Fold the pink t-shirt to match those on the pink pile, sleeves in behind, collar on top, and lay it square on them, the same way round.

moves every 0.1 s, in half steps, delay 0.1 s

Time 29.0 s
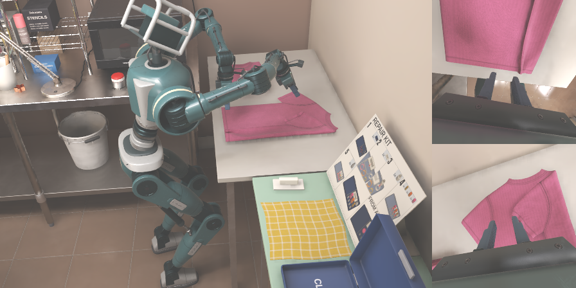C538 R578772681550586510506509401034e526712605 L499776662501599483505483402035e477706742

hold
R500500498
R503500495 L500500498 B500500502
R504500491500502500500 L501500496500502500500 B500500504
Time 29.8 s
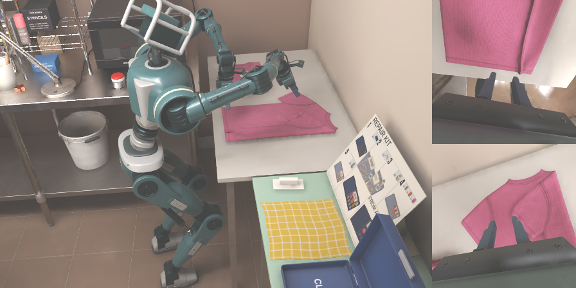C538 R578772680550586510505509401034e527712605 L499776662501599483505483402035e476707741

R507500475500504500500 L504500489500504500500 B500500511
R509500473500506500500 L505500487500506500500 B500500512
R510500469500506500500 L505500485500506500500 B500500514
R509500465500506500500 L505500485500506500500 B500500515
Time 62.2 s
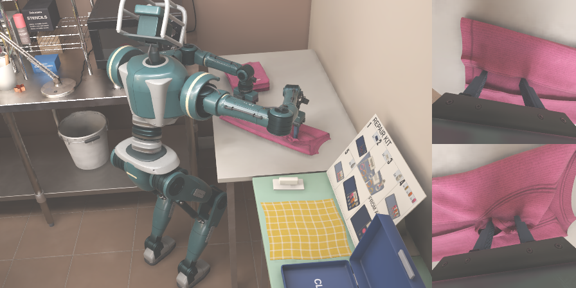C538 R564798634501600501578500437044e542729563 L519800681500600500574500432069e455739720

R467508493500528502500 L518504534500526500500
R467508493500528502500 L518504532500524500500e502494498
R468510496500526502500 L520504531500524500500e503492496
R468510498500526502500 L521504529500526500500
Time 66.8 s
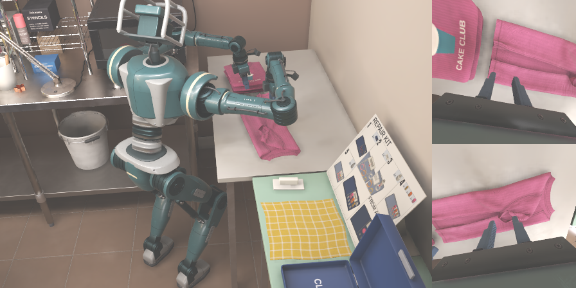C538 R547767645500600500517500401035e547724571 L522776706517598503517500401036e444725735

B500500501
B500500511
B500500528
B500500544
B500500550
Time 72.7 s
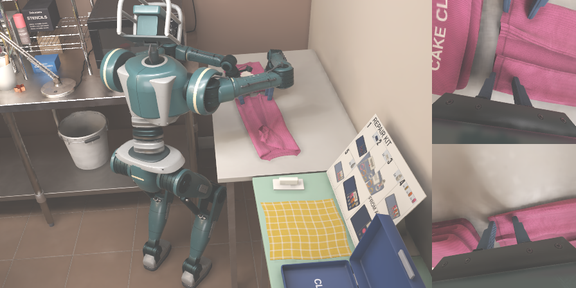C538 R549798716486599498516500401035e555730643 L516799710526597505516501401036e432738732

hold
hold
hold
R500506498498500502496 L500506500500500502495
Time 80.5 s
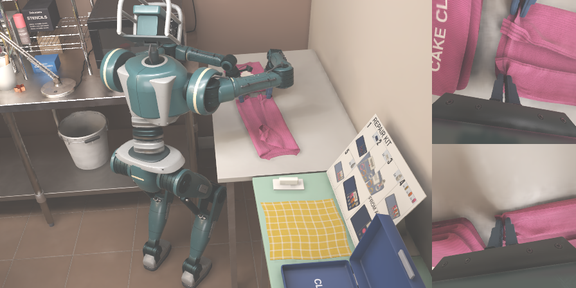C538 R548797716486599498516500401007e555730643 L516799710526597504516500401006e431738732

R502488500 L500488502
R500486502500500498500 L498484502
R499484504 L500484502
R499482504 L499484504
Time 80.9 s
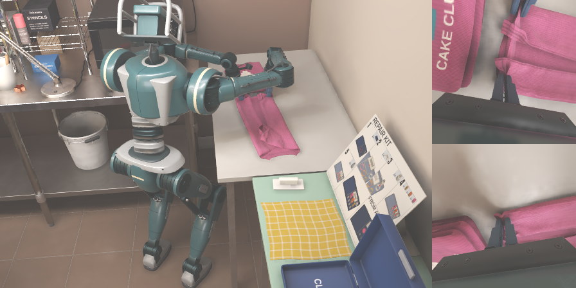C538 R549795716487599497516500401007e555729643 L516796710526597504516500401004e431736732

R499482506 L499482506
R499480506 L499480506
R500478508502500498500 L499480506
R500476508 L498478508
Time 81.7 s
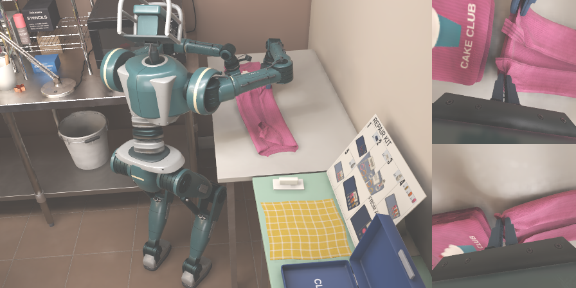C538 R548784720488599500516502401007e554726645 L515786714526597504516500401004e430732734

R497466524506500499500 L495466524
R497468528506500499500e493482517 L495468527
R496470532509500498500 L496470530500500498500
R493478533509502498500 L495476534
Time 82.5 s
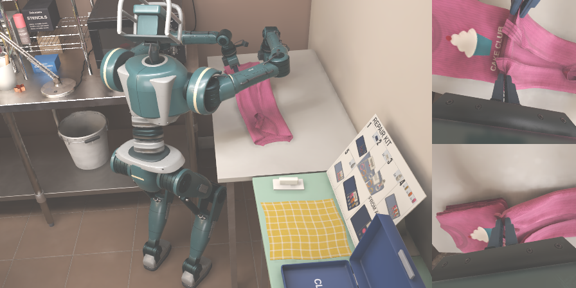C538 R546773733491599513516515402007e551721650 L513775727528596504516500401004e424727738

R493488546514500501500 L493488547500500498500
R493490547515500499500 L493490547501500496500e486490509
R493492547515502499500e488498522 L493492547
R492494549515502499500e486494522 L493494547
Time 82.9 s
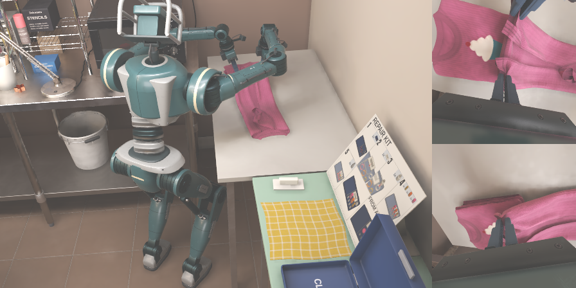C538 R544771744491597524516525404007e549722655 L512772738530595505516500401004e421725740

R493496547515500499500e487502524 L493498546500500498500
R491502545513500498500e488510522 L493502546
R493504544512502500500e487510524 L493504546502500498500
R491508543512502500500e486510520 L493508544
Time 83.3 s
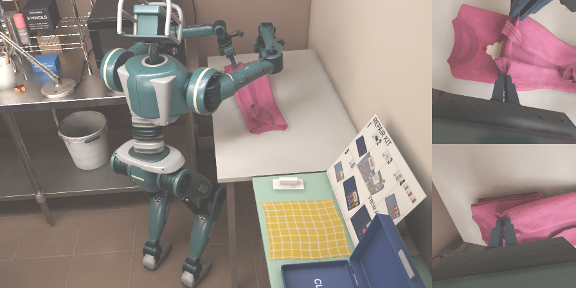C538 R542770754492594533515534407007e546722660 L510772748531595505516500401004e418725741

R492510541512500500500e486510520 L494510542500500498500
R494510540512500500500 L494510540
R495508538512500500500 L495510538
R495512534511502498500 L495512534
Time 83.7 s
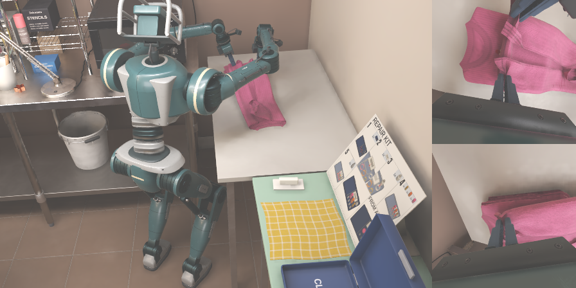C538 R541772763491591541515542411007e542724665 L508774757531595505516500401004e417727742

R494512531510502500500 L494512531
R495510527508500500500 L495510527500500498500
R495510526508500500500 L497510524
R496510522 L498512522
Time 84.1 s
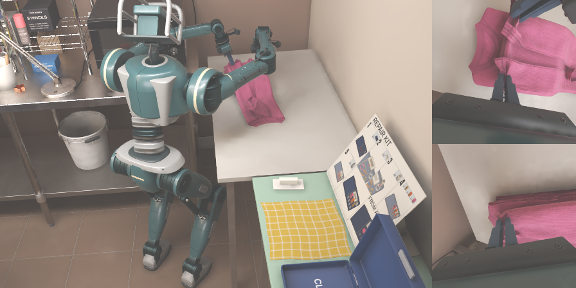C538 R540774770492588547514548413007e540727668 L507776764532595505516500401004e417729742

R498512520504500501500 L496512520
R497512518504500501500 L497512518500500498500
R497512516504500501500 L497514516
R499510514 L497514516
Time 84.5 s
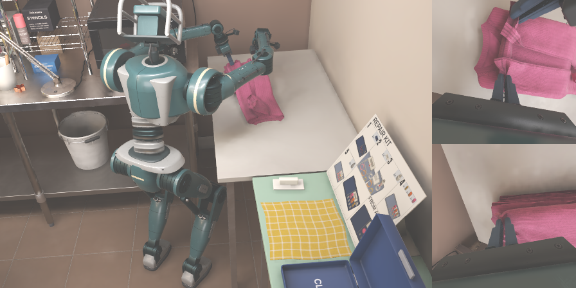C538 R539777774492586550514551415007e537729671 L507779768533594505516500401004e417730742

R497510514502500500500 L497514516
R497512514502500500500 L497514514
R498512512502500500500 L495514513500500498500
R498510512 L495514515
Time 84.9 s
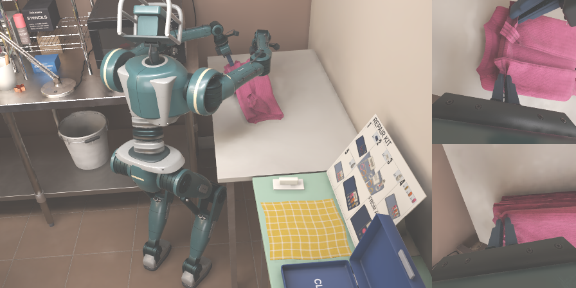C538 R539779776491585552514552416007e534731673 L507781770533594505516500401004e418732742

R497510514 L493514517
L493512513
hold
hold
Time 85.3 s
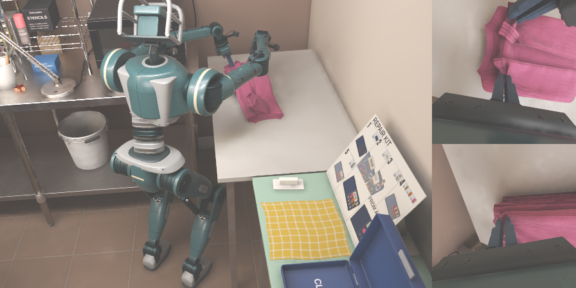C538 R539780777491585552514553416007e533732675 L507782771534594506515500401004e417733742

L494508511
hold
hold
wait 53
Le500486502
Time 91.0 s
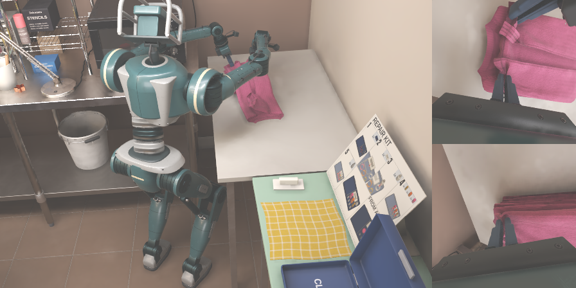C538 R539780777491585552514553416007e533732675 L507782771534594506515500401004e418733742

Le499468504
Re500504502 Le498454502
R499504504 L500508502500500500500
hold
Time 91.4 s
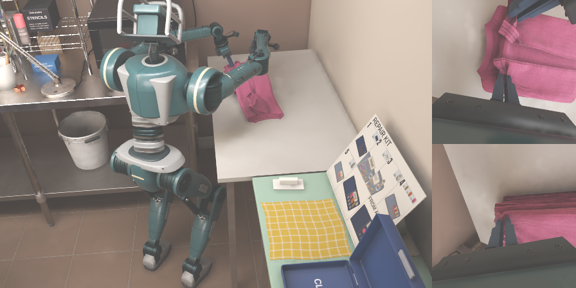C538 R539779777491585552514553416007e533731675 L507783771534594506515500401004e418731742

R499506504
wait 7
L497506504500500502500
L497504505503500505500
R500504502500500502500 L499504504507498505500
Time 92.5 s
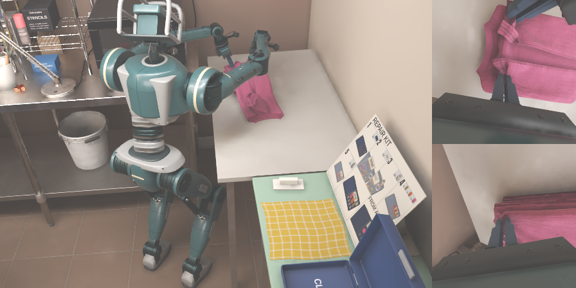C538 R538780778491585552514553416007e533732675 L507783770534594506515501401004e418731742

R500502500500498502500 L500502502509498506500
R500502500500498502500 L500502500511500508500
L500502500512500511500
R500504502500498502500 L497502504516498513500
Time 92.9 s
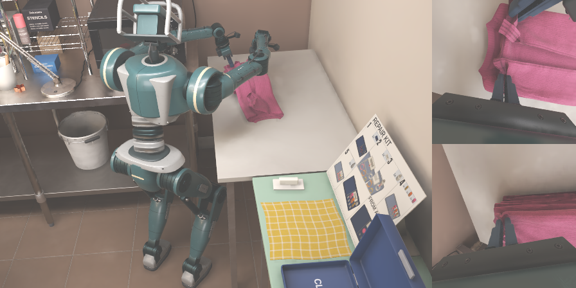C538 R538780778490585552514553416007e532732675 L507783771529595512515508402004e419730741

R500504500499498504500 L497502504518498514500
L497502504518498512500
R500504502500498502500 L497502505518498510500
R500504502499498504500 L499504506518498510500
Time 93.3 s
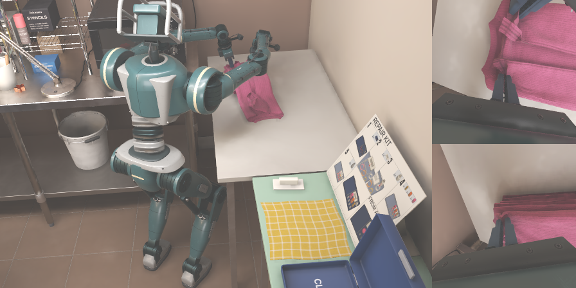C538 R538780778488585551514553416007e532732676 L506783771520595524516521404004e423728739

L499506506516498509500
R500504500500498502500 L497506505513498509500
L497508505511498506500
R502504502 L497508505509498506500
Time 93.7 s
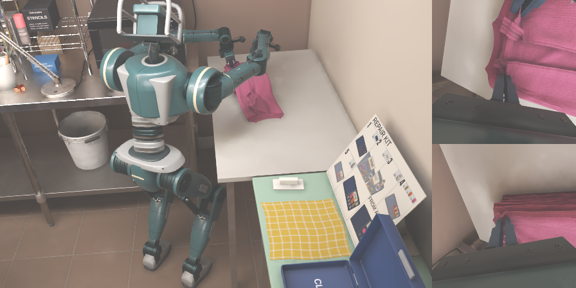C538 R538780778485585551514553416007e531732676 L506783772514592536515534407004e425726737

R502504502500500502500 L497510505
L497510505504498503500
hold
hold
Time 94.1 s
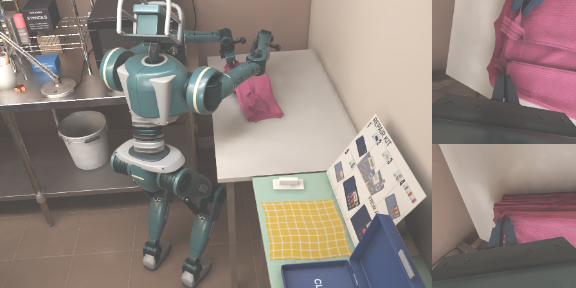C538 R538780778484585551514553416007e530733677 L506783772511591540515538409004e426726737

R499504504500500500505 L496510509500500502510
R500502508502500500506 L496508511500500502509
R500500510 L496508509
R498500508502500500507 L498508508498500500507
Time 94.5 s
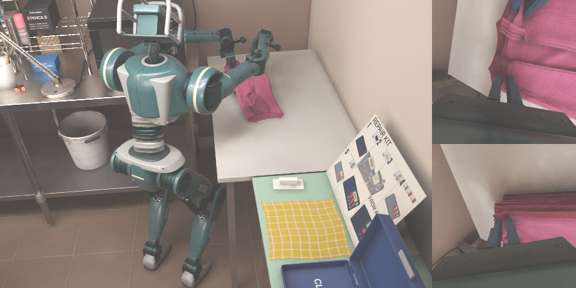C538 R538780778484584551514553417013e530733677 L506782773511591541515539409013e426726737

R499496506 L498506508
R502496502502500500507 L496502507500500500512
R502494502 L497502504
R502492500502500500503 L500500498500500502503
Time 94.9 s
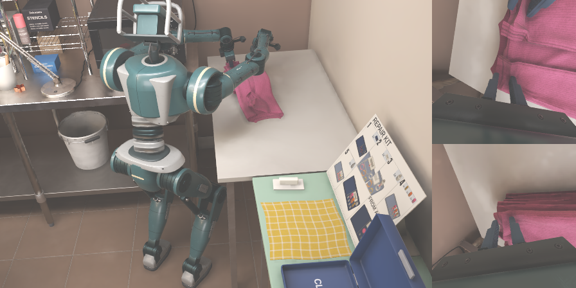C538 R538778779484583553514555417026e529732677 L505782774511591540515539409026e426726737

R500484500500500500500 L500490498498500502500
R500476498498500500504 L501480496498500500504
R501470494 L501470496498500500500
R502468492498500500503 L501466494498500500503e500476498
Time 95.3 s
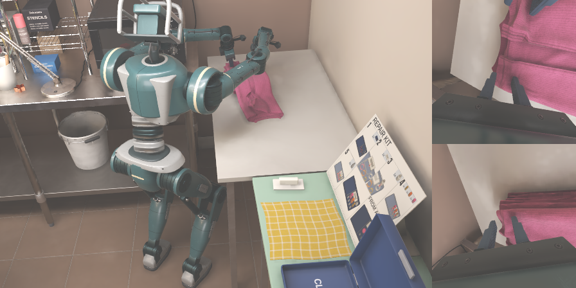C538 R538775779484584552514555417033e530731677 L505779774511591540515538409033e426725737

R502472488496500499500 L502468492
R502480488496500499500 L502476492498500500500
R504488493 L501486496
hold
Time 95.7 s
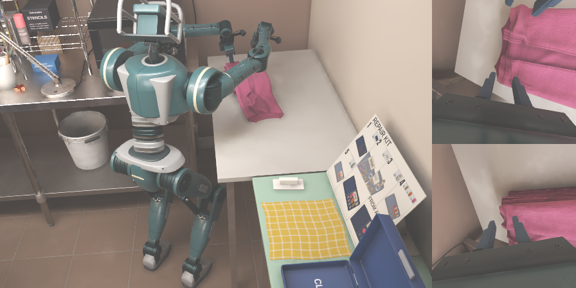C538 R539769777484585551514553416036e532728676 L506773773511592539515537408036e426720736

hold
hold
R500500488494500499500 L502498488496502497500
R503498474490500498500 L505496474495502497500
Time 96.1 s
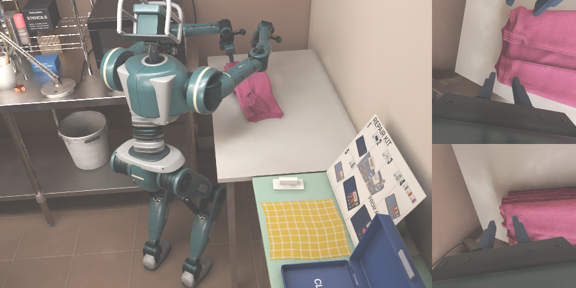C538 R539769776484585550514552416036e532727675 L506772772511592538515536408036e426720736

R508494461488500498500 L505494462493500496500
R510494451488500498500 L507496453493500496500
R509496443488500498500e539482457 L507496444493500495500
R509496434488500498500 L508496436493502495500
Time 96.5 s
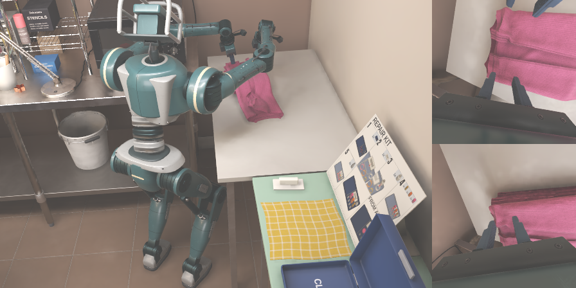C538 R540768767486589542515544412036e537725671 L507771763514593533516531406036e425720737

R510496429488500500500 L510496429493502496500
R513498425488500500500 L513496423493500496500e509492494
R513500423488500498500 L514498419493500496500e510490492
R514498421488500498500 L512498419493502496500
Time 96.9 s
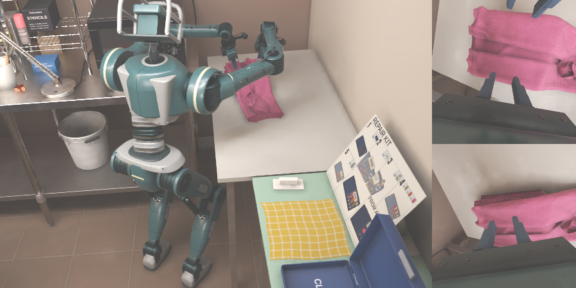C538 R543767751487593534515536408036e547722659 L510770747518594528516525405036e425719737

R513496423488500500500 L512498421493502496500
R513498425488500500500 L511500423493500496500
R512500429488500500500 L512502427493500496500
R513500433488500498500 L512500431493502496500
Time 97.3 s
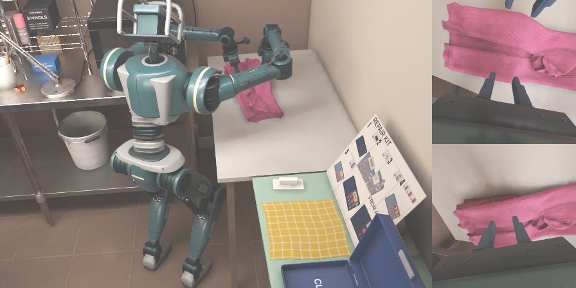C538 R546767734489596526516528405036e553721646 L513770729521595523516520403036e428718735

R512500439490500498500 L510500437493502496500
R512502441490500498500 L512502441495500497500
R511506443490500498500e510496461 L511506443495500497500
R513508443492500498500e509492455 L511508443495500497500
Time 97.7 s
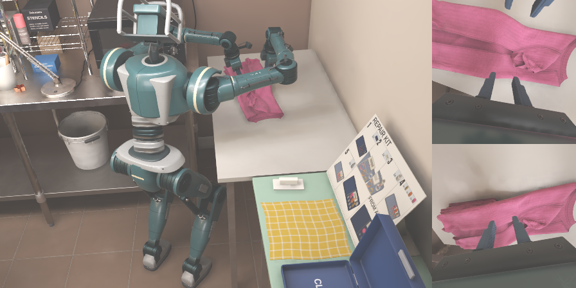C538 R548767720490598519516520403036e557721636 L515770715524595518516514402036e431719732

R513510443492500498500e509500457 L511510445495500497500e517504485
R513512443492500498500 L511512445495500497500e520504483
R513516445493500496500 L511516443495500497500e518504483
R513518445493500496500 L511518445495500497500
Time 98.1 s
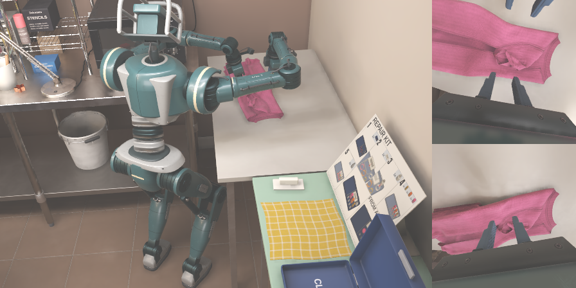C538 R551770708492599514516515402036e559721626 L518772703526595514516510402036e435720729

R513518445490500498500 L511518445495500497500
R515518446490500498500 L512520447495500497500
R514520448492500498500 L512520449495500497500
R514524448492500498500 L512522447495500497500
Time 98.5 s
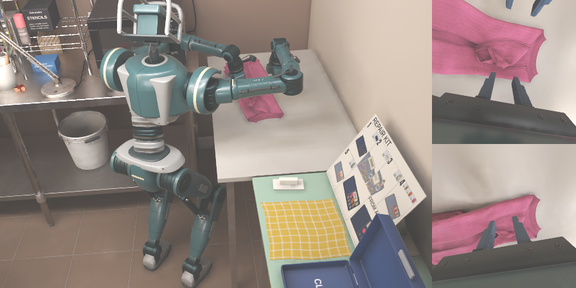C538 R554774696494600507516508402036e559723618 L520777691528595510517506402036e440723725

R514524448493500496500 L512524447495502497500
R514526448493500496500 L512526447495502497500
R514526450492500498500 L512526449495500497500
R513524454492500498500 L511524455495500497500
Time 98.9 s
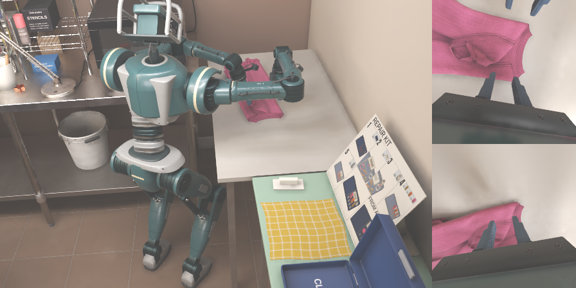C538 R557780684496600502516503401036e559725609 L523782679531595506516501401036e444727719

R510514471 L505516473
R502506490498500500500 L502504490
hold
hold
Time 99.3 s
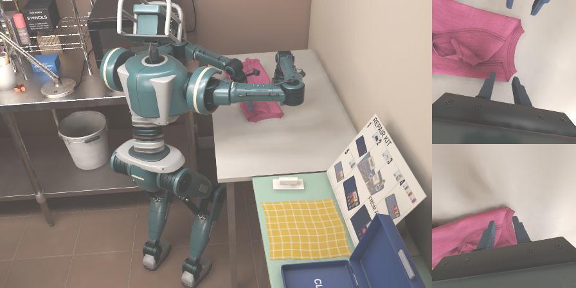C538 R559783679496600499516500401036e559726604 L524785674532595504516499401036e446729716

R500504500 L500504500
R500508502 L502508500
R500512502 L502512500
R500518502 L500516500
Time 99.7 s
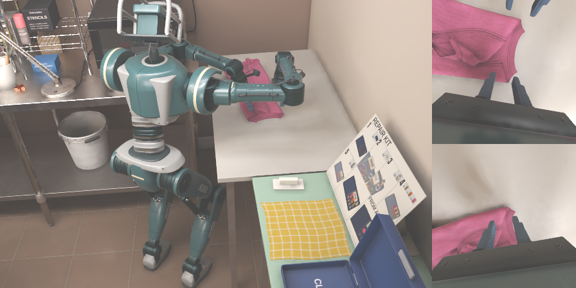C538 R559784679496600499516499401036e559726605 L525786674532595504516499401036e447730716

R500522502 L502522500
R498526502 L502524500502500498500
R498530502 L502526498
R498532502 L502528498e504528493
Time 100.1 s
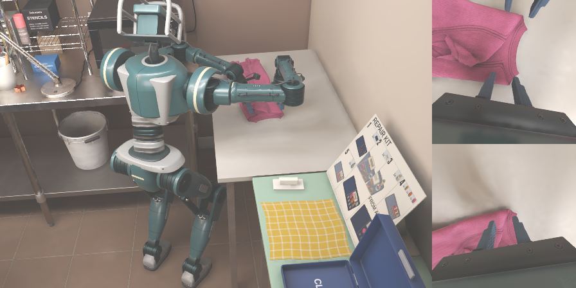C538 R559789680496600499516499401036e559727605 L525791674532594505516500401036e447732716

R498530502 L504528499e497546495
R498528502e501500504 L504526499e498554491
R498524502 L502522498e496550491
R498516502 L502516500e496542491
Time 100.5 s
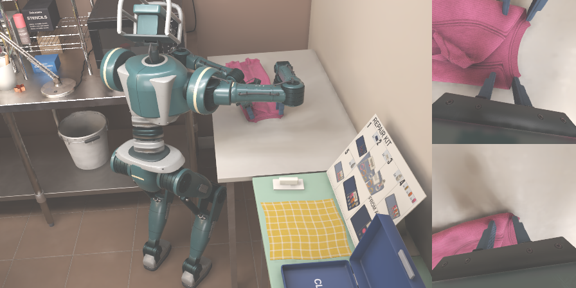C538 R558796680497600499516499401036e559728606 L526797674532595505516500401036e447741714

R498514500 L502514502e495536493
R500510500 L502510500e497524493
R500506500 L500506500e499512496
hold
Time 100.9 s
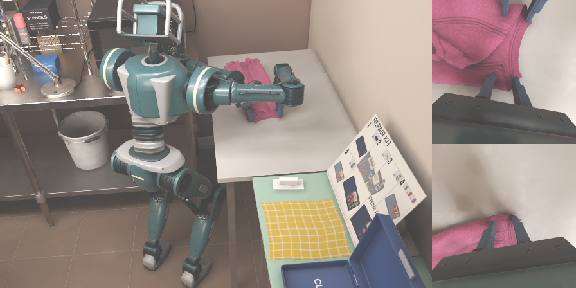C538 R558798680497600499516500401036e559728607 L526799674532595505516500401036e446748713

hold
R502504502500500500494 L500504502500500500494
R501504504500500500490 L501504504500500500490
L501506506
R500504502498500500496 L499504504500500500494
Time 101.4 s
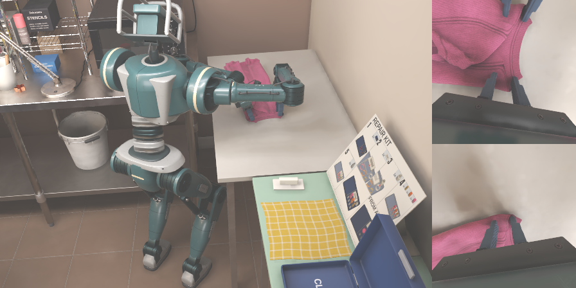C538 R558798681497600500516500401026e559728607 L526799674532594506516501401027e445749713

R499504504 L499504504
R499504504500500502495 L499506504498500500496
R499504504 L499506506
R499504504498500500496 L499504506500500502495
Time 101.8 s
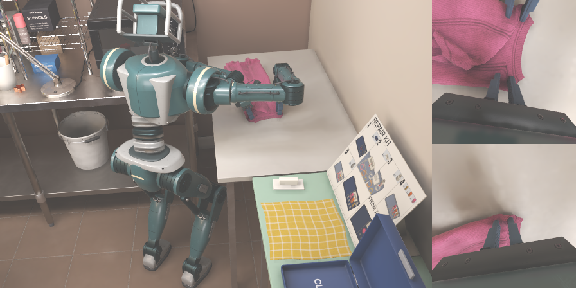C538 R558798682497600500516500401017e559728608 L526799675533594506516500401018e445749713

R499504504 L499506506
R499504504500500500496 L499506506500500500496
R499504504
R499504504500500500497 L499506506498500500497
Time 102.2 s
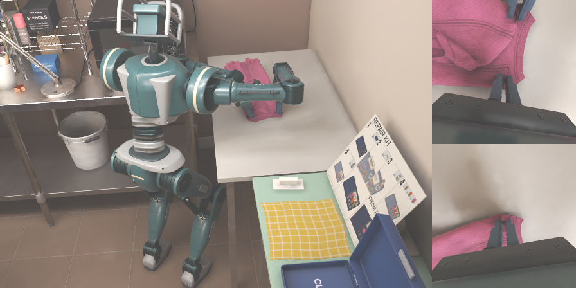C538 R557798683497600500516500401009e559728609 L526799676533594506516501401008e445749714

R499504504 L499506506
R499504504 L499506506500500502500
R499504504 L499506506
R499504506 L499506506
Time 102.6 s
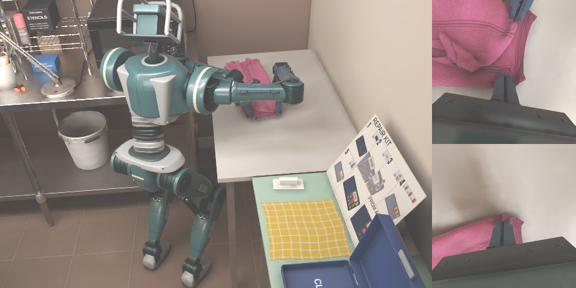C538 R557798683497600500516500401004e559728610 L525799677533594505516500401004e444749715

hold
hold
hold
hold
R502496500 L499496504
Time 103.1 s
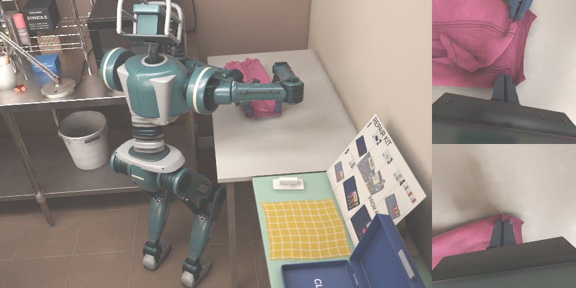C538 R557798684497600500516500401004e559729611 L525799677533594505516500401004e444749715

R502488500 L499488504
R500482502 L499482504
R500478502 L498480502
R500476502 L498478502
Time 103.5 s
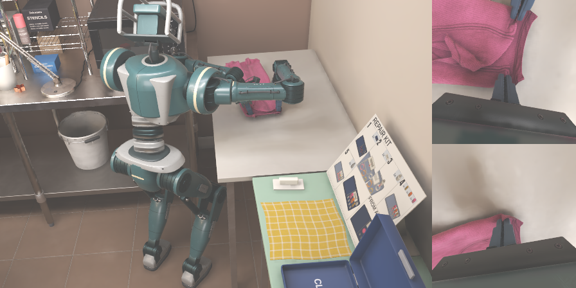C538 R557795684497600500516500401003e559728611 L525796678532594505516500401004e444748716

R499476504 L499478504
R499476504 L499476504
R501474504 L497474504
R501472504 L497472504
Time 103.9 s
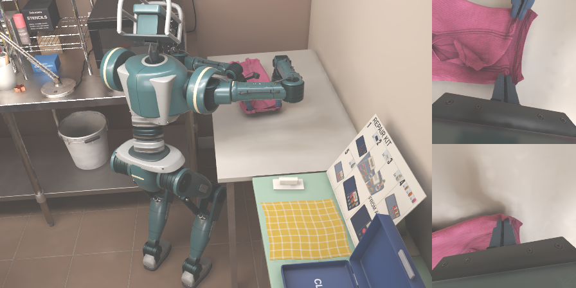C538 R557790685497600500516500401003e559727610 L525791679532594506516500401004e444745716

R499470504 L499470506
R499468506 L499470506
R501466506 L496468507
R500464508 L496464507
